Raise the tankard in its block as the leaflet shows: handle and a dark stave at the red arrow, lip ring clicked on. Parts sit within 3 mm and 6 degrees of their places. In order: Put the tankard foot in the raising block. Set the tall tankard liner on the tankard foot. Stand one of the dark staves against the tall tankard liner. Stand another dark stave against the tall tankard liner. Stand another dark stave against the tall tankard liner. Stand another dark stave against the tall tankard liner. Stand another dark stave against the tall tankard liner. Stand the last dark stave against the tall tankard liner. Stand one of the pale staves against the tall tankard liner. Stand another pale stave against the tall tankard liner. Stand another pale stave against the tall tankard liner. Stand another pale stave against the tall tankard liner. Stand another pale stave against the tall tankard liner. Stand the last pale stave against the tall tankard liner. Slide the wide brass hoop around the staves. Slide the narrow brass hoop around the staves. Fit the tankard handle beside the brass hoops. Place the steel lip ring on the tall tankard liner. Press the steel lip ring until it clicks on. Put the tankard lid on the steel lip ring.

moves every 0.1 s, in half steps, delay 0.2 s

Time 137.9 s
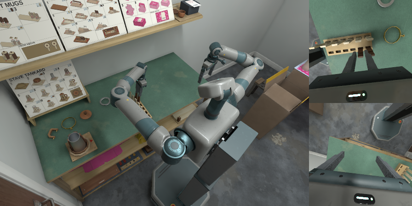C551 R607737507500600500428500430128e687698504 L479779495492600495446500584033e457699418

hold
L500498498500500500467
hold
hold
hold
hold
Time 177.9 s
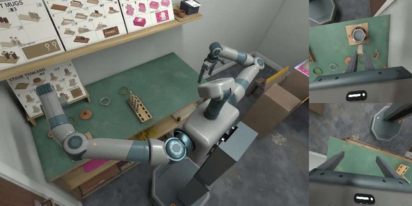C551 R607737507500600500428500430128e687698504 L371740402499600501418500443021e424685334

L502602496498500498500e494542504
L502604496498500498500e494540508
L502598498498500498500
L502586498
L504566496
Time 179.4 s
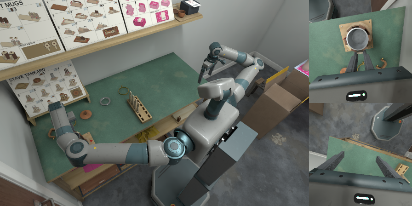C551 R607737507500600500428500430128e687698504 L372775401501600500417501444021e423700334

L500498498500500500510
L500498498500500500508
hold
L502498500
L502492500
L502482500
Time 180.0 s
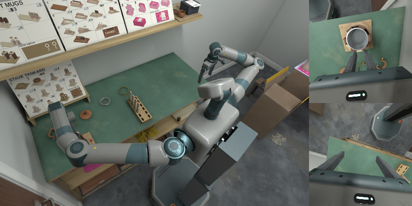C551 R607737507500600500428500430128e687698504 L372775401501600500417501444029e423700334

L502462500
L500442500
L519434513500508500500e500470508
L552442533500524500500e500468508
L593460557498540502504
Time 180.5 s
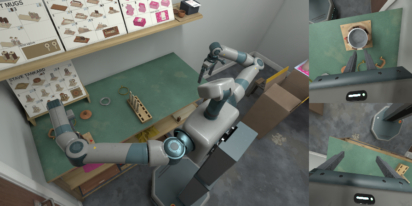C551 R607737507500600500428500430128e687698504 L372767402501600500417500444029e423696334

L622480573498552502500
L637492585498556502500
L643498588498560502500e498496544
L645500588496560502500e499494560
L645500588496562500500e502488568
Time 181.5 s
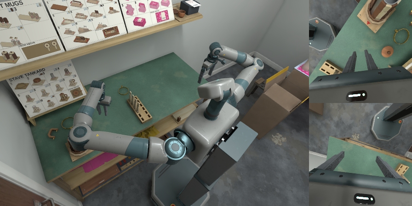C551 R607737507500600500428500430128e687698504 L427762437495600497403496522033e424691353

L643502586496560500500e531498622
L643500586496560500500e539498628
L643500586494560500500e547498630
L639506584494558498500e555502629
L633514581496556498500e561508625
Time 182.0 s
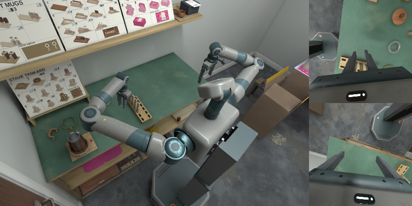C551 R607737507500600500428500430128e687698504 L458763456493600495422497563033e431690380

L608524564496546498500e556514603
L572532542498530500500
L535530518500516500500
L512520503
hold
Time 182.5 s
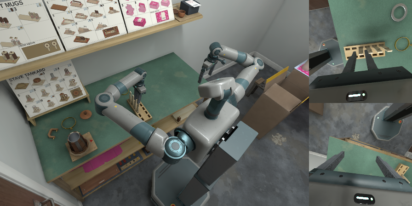C551 R608737508500600500428500430128e687698504 L479768469491599494445500584033e441692400

hold
L500498498
hold
hold
hold
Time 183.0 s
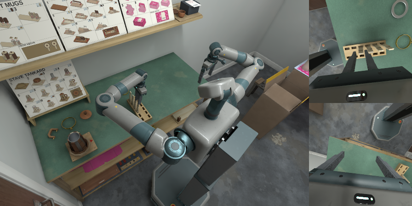C551 R607737507500600500428500430128e687698504 L479769469491599495446500584033e442693400

L498498496
hold
L498498496
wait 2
L498510496
L496522496
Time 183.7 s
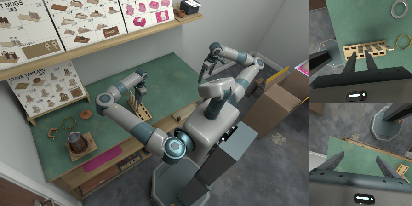C551 R607737507500600500428500430128e687698504 L479769469491599495446500584033e441693399

L494536494
L494540494500498500500
L496540494
L498534496
L498522496
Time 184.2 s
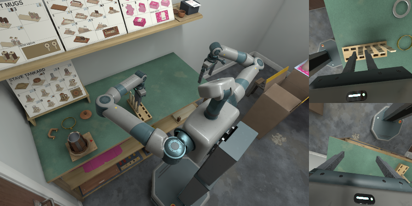C551 R607737507500600500428500430128e687698504 L478775469492599495445500584033e441697399

L500510496
hold
hold
L500498498500500500467
hold
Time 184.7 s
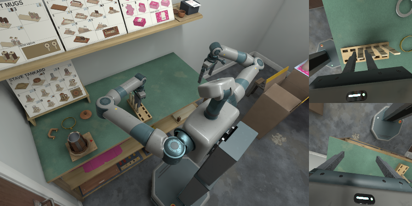C551 R607737507500600500428500430128e687698504 L478779468491599495445500584033e441699399

hold
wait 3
L502484496
L502466496
L500436496
L494416492500502502500e502446498
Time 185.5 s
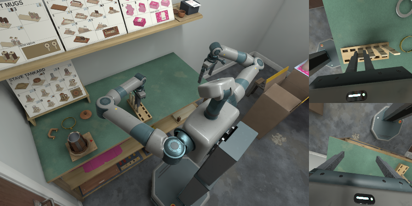C551 R607737507500600500428500430128e687698504 L478779468492600495445500584021e441698399

L469408476500504500500
L435412453500508498500
L398424430500512496500
L377436415500514496500
L367444405500516496500e451478377
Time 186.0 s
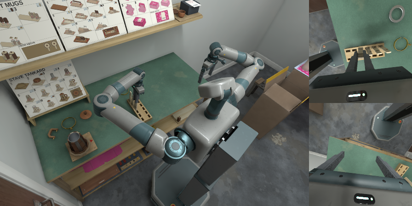C551 R608737508500600500428500430128e687698504 L472761464492600495448500585021e436688389

L367444405500516496500
L367444407500516498500
L367444407500516498500
L365446407500516498500e482486393
L363446405500516498500
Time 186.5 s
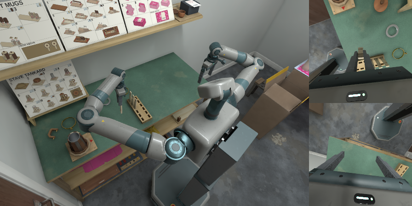C551 R607737507500600500428500430128e687698504 L443749445494600496458501591021e426684362

L365446405500516498500
L365446405502516498500
L365450405502516498500e498492428
L362454403502516498500e501492438
L362460403500516498500e502492456
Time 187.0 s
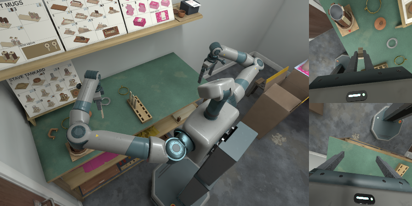C551 R607737507500600500428500430128e687698504 L413738426497600498470501595021e424683341

L360466402500516498500e502496468
L360474404500516500500e501498482
L358484404502516500500e500498494
L361506406502516500500e498506508
L367530409502516500500e495512522
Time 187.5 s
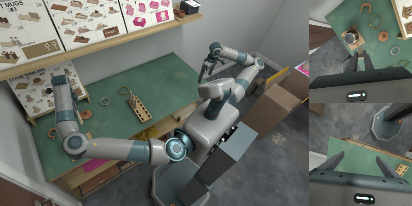C551 R607737507500600500428500430128e687698504 L383730405500600499482501598021e425681333

L392564424500514502500
L419594446500510502500
L454618468498506502500
L479628483
L506620494
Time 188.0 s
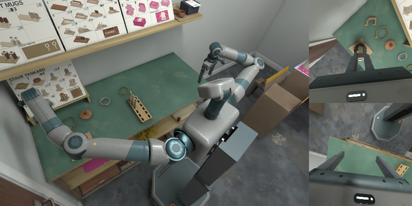C551 R607737507500600500428500430128e687698504 L359741389502600501492500600021e424688336

L524602501e500542470
L534576502e502532466
L536554502e502524472
L528530500e501516484
hold
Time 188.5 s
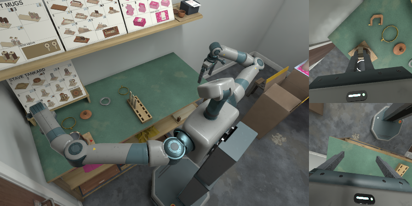C551 R607736507500600500428500430128e687697504 L361764388501600500493500600021e423697330

hold
L502498500
hold
hold
hold
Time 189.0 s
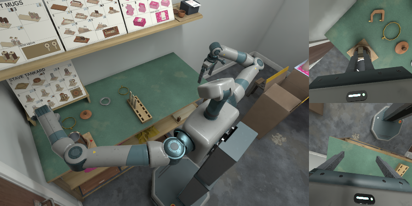C551 R607737507500600500428500430128e687698504 L363767388501600500492500600021e424698328

hold
L504498498
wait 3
L508506500500494500500
L512516499502490500500
L514522499500490502500
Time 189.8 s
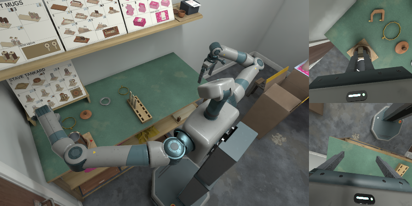C551 R607737507500600500428500430128e687698504 L364767388501600500492500600021e424698328

L510520499
L508520500500498500500
L506520500
L504520500
L502520500
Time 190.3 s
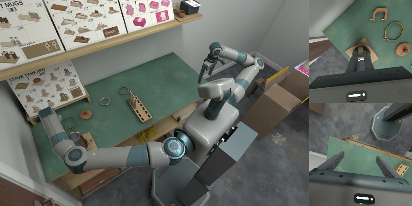C551 R607737507500600500428500430128e687698504 L366772388501600500487500599021e424700326

hold
hold
hold
L502500498500498500510
L502500498500498500508
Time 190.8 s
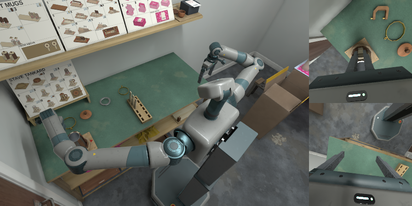C551 R607737507500600500428500430128e687698504 L366775389501600500487500599021e424701326

L500496498
L500486498
L500472498
L500452498
L506436504
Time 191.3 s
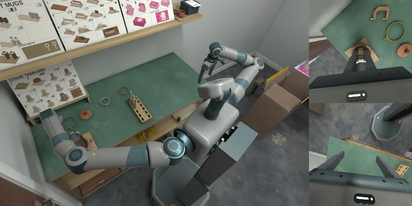C551 R607737507500600500428500430128e687698504 L365774388501600500486500599029e424701326

L531436526500498502500e500468504
L565448552500494502504
L599470581498488502500
L617486596498486502500
L626496605498486502500
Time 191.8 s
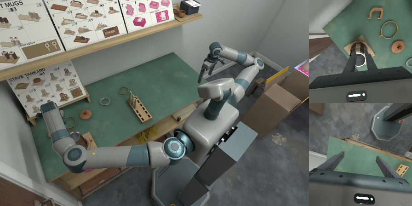C551 R607737507500600500428500430128e687698504 L374763396499600500483500599033e424696326

L630500605498486502500e497494548
L630500605498484502500e496492566
L630500605500484502500e496492578
L630500607500484502500e499496588
L630500605500486502500e503492594
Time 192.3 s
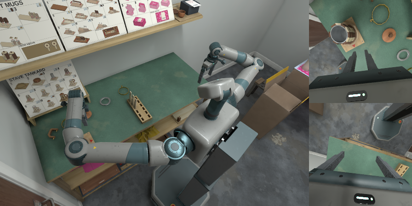C551 R607737507500600500428500430128e687698504 L401762419496600498472501596033e423694337

Re494506504 L630500605500486502500
L628500605500486502500
L628498605500484502500
L628500605500484502500
L630500603500484502500
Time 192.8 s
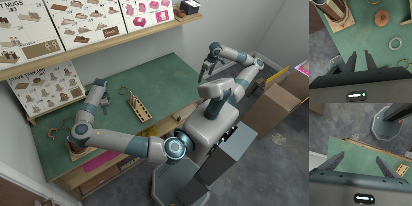C551 R607737507500600500428500430128e687698504 L429763442494600497462500592033e425692359

L630500605498486502500
L628500603498486502500e551494633
L626502603500486502500
L622510597502486504500
L611518588502488504500
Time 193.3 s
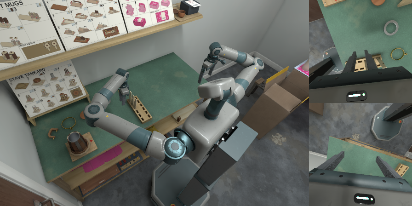C551 R607737507500600500428500430128e687698504 L457763465492600495451501587033e434691387

L580528564500490502500
L546532538
L517526513
hold
L500502496
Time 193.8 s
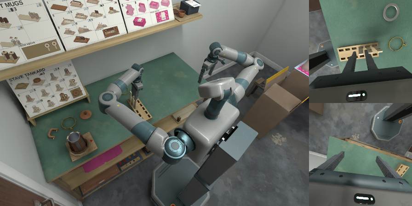C551 R608737508500600500428500430128e687698504 L473769478491599494446500584033e444695404

hold
hold
L500510498
L500522496
L498536496
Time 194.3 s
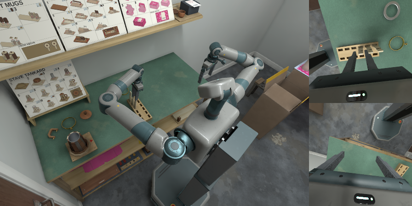C551 R608737507500600500428500430128e687698504 L473769478491599494446500584033e444696404

L498540494e502516504
L498540494e502520506
L498534496
L500522496
hold
